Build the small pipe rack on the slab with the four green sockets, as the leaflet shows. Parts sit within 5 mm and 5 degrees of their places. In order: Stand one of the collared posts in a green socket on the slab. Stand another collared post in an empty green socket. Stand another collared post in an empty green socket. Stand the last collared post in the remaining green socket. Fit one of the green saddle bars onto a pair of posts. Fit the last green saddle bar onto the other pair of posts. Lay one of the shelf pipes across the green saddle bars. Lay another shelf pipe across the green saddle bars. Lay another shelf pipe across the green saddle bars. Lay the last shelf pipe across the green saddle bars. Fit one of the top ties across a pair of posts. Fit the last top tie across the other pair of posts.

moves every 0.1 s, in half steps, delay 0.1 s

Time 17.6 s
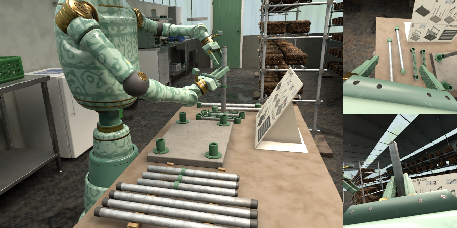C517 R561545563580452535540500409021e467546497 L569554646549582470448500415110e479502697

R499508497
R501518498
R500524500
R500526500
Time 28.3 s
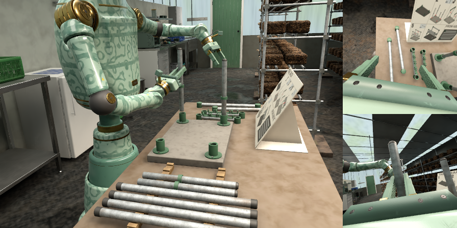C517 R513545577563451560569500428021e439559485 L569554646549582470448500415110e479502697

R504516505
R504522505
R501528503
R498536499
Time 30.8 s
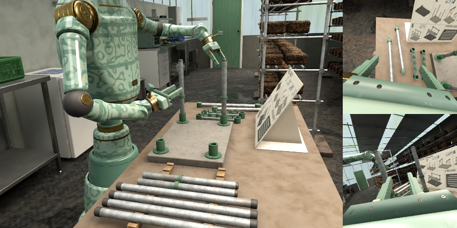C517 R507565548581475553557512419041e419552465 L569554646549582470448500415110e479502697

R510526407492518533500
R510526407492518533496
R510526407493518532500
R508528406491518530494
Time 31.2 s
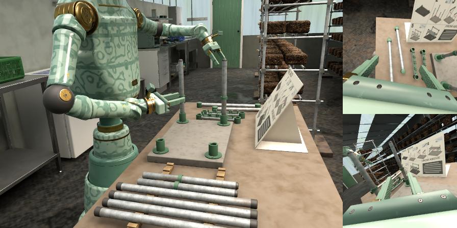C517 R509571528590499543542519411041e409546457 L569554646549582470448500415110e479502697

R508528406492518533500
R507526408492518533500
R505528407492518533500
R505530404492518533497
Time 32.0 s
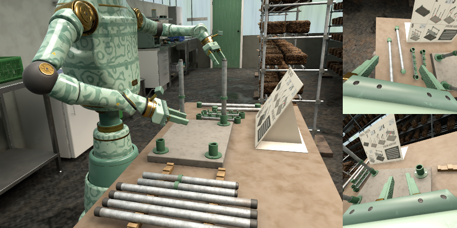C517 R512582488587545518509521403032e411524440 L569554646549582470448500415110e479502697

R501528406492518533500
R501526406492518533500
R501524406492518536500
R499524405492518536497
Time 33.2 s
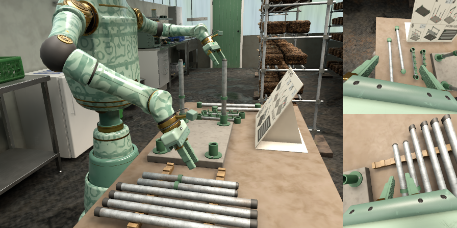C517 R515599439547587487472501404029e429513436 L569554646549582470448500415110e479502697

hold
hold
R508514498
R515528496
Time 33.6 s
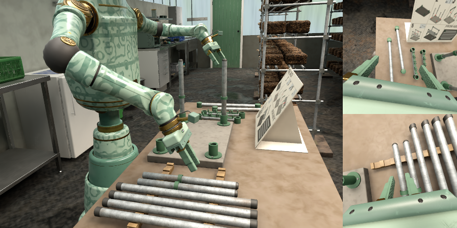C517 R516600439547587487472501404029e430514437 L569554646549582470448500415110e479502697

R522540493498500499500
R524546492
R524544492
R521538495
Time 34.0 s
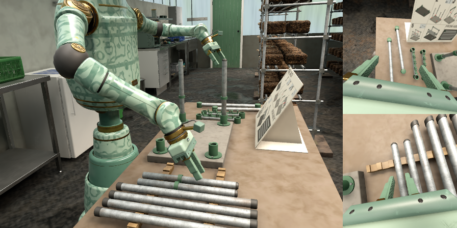C517 R521609437548587486472500404029e437520441 L569554646549582470448500415110e479502697

R515530496
R512522496
R507510497
hold
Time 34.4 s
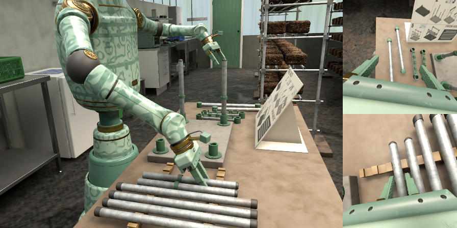C517 R524615436548587486472500404029e441523444 L569554646549582470448500415110e479502697

hold
R498500499500502500471
hold
hold
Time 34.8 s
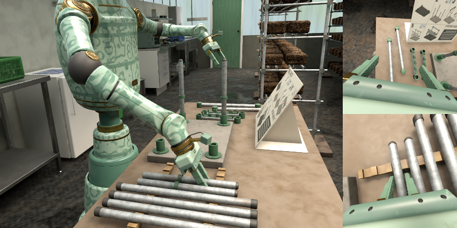C517 R524615436548587486471500404021e441523444 L569554646549582470448500415110e479502697

hold
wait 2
R500480500
R502458501
R503430502495502494500
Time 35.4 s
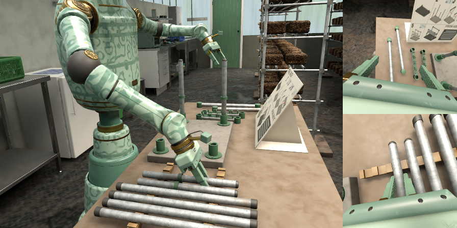C517 R524611436548587486471500404021e439521442 L569554646549582470448500415110e479502697

R506414509490504486500
R509414511485508480500
R514424512482512476500
R515428513480512472500
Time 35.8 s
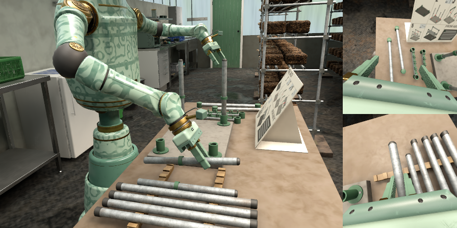C517 R526594438558578474465495407021e432517439 L569554646549582470448500415110e479502697

R514428515479512471500
R514428515479512471500
R513428513480512469500
R513428516480512469500
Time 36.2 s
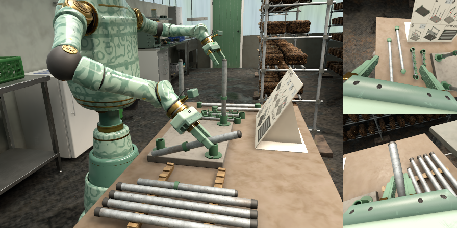C517 R529579441569558458455489411021e429519439 L569554646549582470448500415110e479502697

R510428517479512471500
R512432518477512473500
R511434520479512471500e517520514
R511438522479512471500
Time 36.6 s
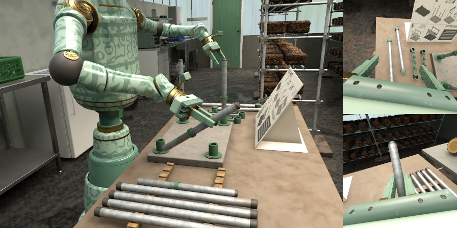C517 R531565445575535444445486418021e430524441 L569554646549582470448500415110e479502697

R512438525480512472500
R511444527480512472500
R509446530479514471500
R510452536477514473500
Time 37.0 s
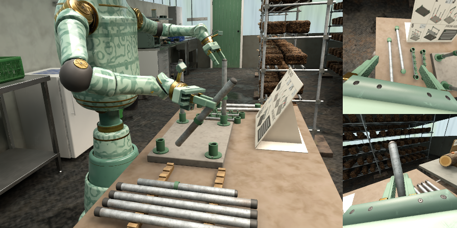C517 R534552450574509433434487426021e435531447 L569554646549582470448500415110e479502697

R510456538477512473500
R511462541479512471500
R509468547479512471500
R510476553479512471500
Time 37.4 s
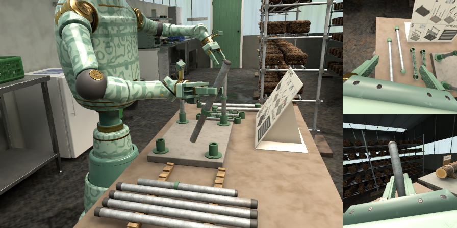C517 R536544459566483427425491434021e442539457 L569554646549582470448500415110e479502697

R508482556479512471500
R508482559480512472500
R504484558480510472500
R496494553484508477500
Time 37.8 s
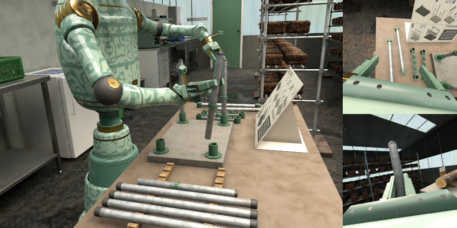C517 R538541471554459426419498442021e451547471 L569554646549582470448500415110e479502697

R487506544488506485500
R489518527493504493500
R494526508
R498518499e504500505
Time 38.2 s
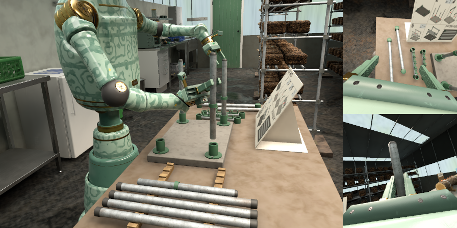C517 R536544477548451427417500445021e452550479 L569554646549582470448500415110e479502697

hold
hold
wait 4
R498496499
hold
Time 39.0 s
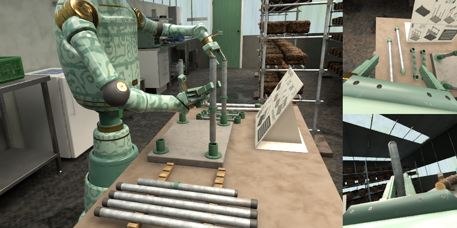C517 R536545477548451427417500445021e452550478 L569554646549582470448500415110e479502697

hold
hold
R501506498501500498500
R501516496
R501524496
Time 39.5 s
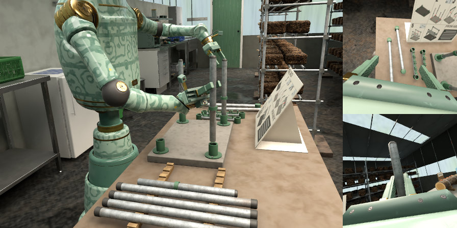C517 R536546477548451427417501445021e452550479 L569554646549582470448500415110e479502697

R499526497
R500534500
R499542502
R500538500
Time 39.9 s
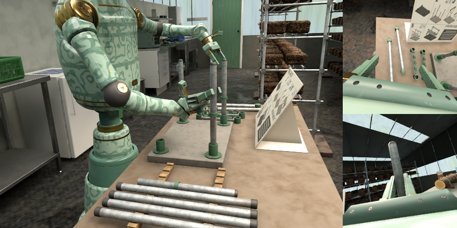C517 R536553476548451427417501445021e452552483 L569554646549582470448500415110e479502697

R500528500
R498514499
hold
hold
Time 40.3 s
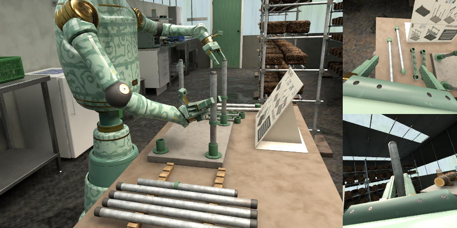C517 R536558476548451427417501445021e453553486 L569554646549582470448500415110e479502697

R500502500502500501523
hold
hold
hold
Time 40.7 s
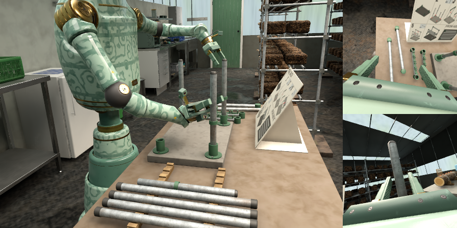C517 R536558476548451427417501445044e453553486 L569554646549582470448500415110e479502697

R492498509
R480498525
R467496545499498502500
R453488565501496503500
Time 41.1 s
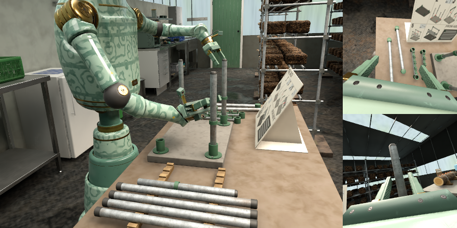C517 R533558482549452427417501444044e450555486 L569554646549582470448500415110e479502697

R450470563507490507497
R457448546512480515500e467492441
R467442514514476519497
R475448480516476523500
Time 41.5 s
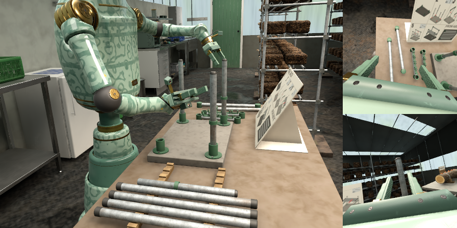C517 R524549491562463431425497434039e443554477 L569554646549582470448500415110e479502697

R481460453516478526500
R483470433518480527500
R486480418520482528495
R486486406520484528500
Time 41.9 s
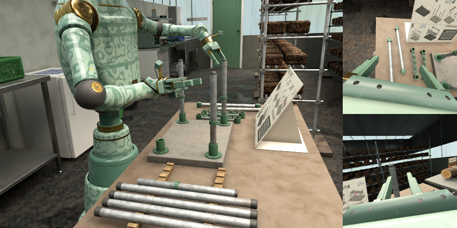C517 R520543478577486438437493423034e433542456 L569554646549582470448500415110e479502697

R487492402519486530500e445400407
R486496399519488530500e444388416
R487504402517488531497
R486514406519488532500
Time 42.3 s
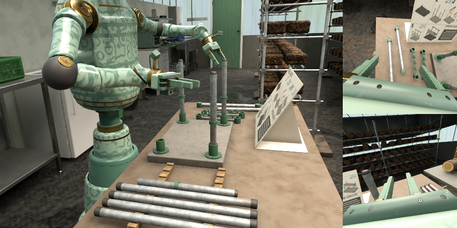C517 R517542457583512446447491416031e421520438 L569554646549582470448500415110e479502697

R487526416519490532500
R488536424519490532500
R488548436519490532500
R488558446521490533500
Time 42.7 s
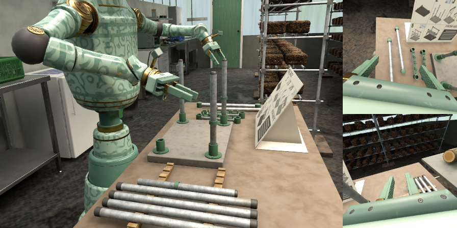C517 R515550441581538456456492411031e410504433 L569554646549582470448500415110e479502697

R488568458520490535497
R488578468518492534500
R488588475519492532500
R490596483519492532500
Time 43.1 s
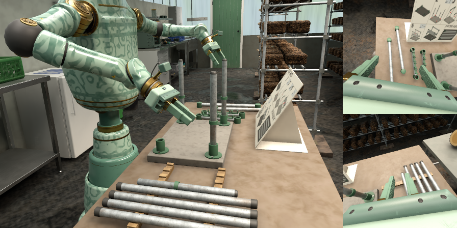C517 R513566433571562468463495407028e410502433 L569554646549582470448500415110e479502697

R489600488518492534500
R488602489517492536500
R490598490516492533500
R497590491514494526500
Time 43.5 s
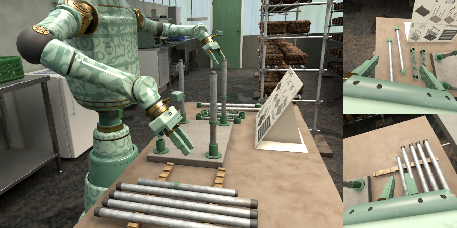C517 R511588430555581481469499405028e418508434 L569554646549582470448500415110e479502697

R503574492509496518500
R511550495
R509528497501498503500
hold
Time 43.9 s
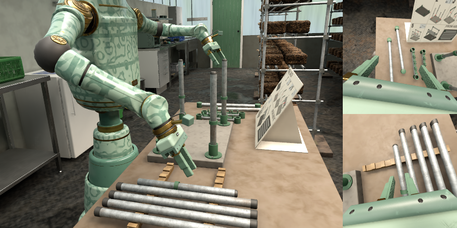C517 R513600429549586486471501404028e425513436 L569554646549582470448500415110e479502697

hold
hold
R507514497
R515530496
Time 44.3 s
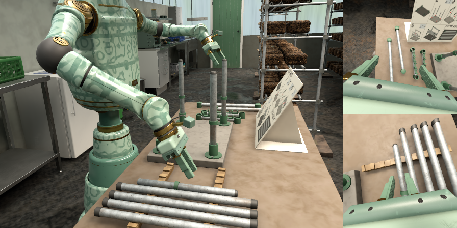C517 R513601429549586486471501404028e426514436 L569554646549582470448500415110e479502697

R523542494501500503500
R526548494
R526546494
R521540495
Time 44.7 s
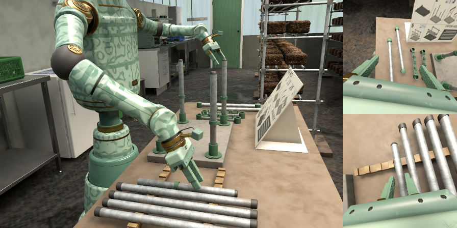C517 R519611427548587487472501404028e434520440 L569554646549582470448500415110e479502697

R518530495
R512522496
R507512497
hold
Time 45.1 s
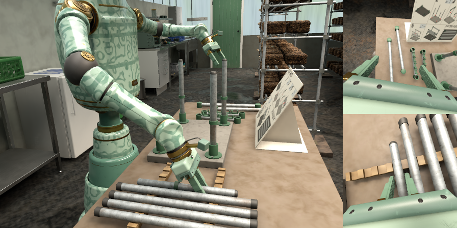C517 R522616427548587486471501404028e438524444 L569554646549582470448500415110e479502697

R500500500
R500500500500500500472
hold
hold
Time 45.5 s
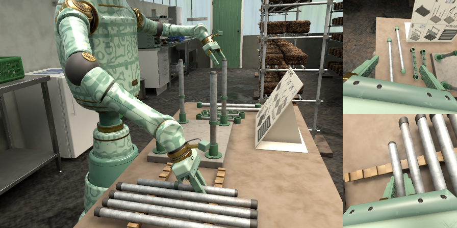C517 R522616427548587486471501404021e439524444 L569554646549582470448500415110e479502697

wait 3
R500480500
R499456502
R500426507498500496500
R498408518497500491500
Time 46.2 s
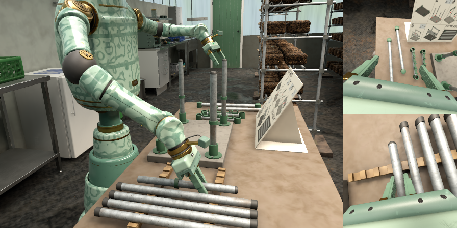C517 R522610427548586486471500404021e435520440 L569554646549582470448500415110e479502697

R499408538495500482500
R497420558492500473500
R498436571490502464500
R497444575490502462500
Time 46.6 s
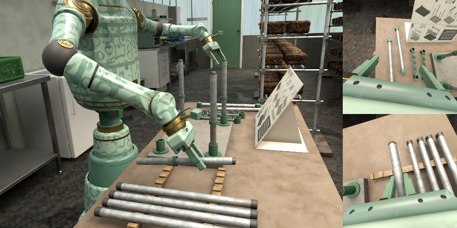C517 R521592436561577481471500404021e423516436 L569554646549582470448500415110e479502697

R497448575490500462500
R498448571490500462500
R496446567490500462500
R492444562490500462500
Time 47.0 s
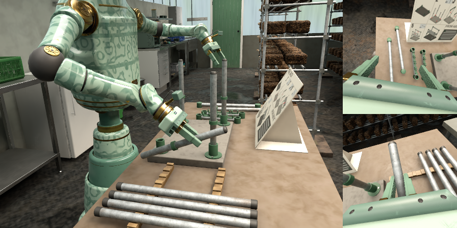C517 R520581451580555476470501405021e416521438 L569554646549582470448500415110e479502697

R489442555489502463500e482522512
R486440546489502463500
R482436534490500462500
R477434523490500462500
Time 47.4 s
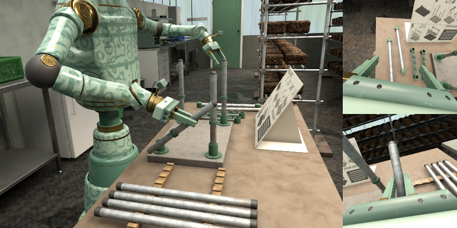C517 R518569462591530471469501405021e411525441 L569554646549582470448500415110e479502697

R472432517487500462500
R467434516487500462500
R460438526489500463500
R454444539489500463500
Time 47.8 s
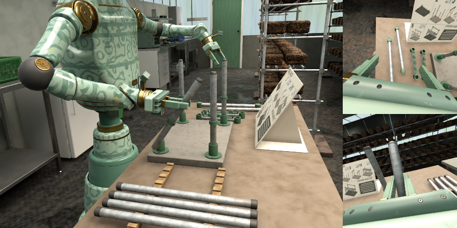C517 R511555466595501470470501405021e406526442 L569554646549582470448500415110e479502697

R451450554487498462500
R449454564487498462500
R446458572489500463500e493542529
R444464576489500463500e496546534
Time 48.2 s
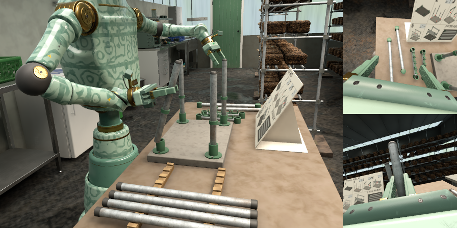C517 R500545478592473472471501404021e403533447 L569554646549582470448500415110e479502697

R446478572489498466500
R456492562490498472500
R475512536494500484500
R491526513497500493500
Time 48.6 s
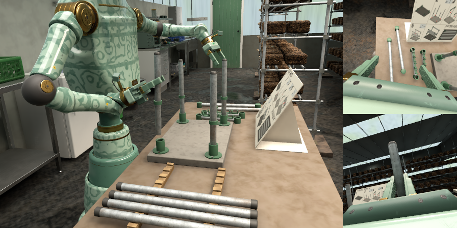C517 R490541492584451475472501404021e402542454 L569554646549582470448500415110e479502697

R499520502
hold
hold
hold
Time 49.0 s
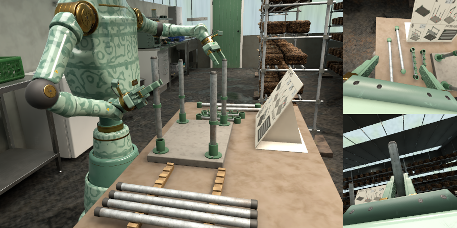C517 R489545493583450475472501404021e402543455 L569554646549582470448500415110e479502697

R506508499
R508518498502500501500
R506524499
R501526498
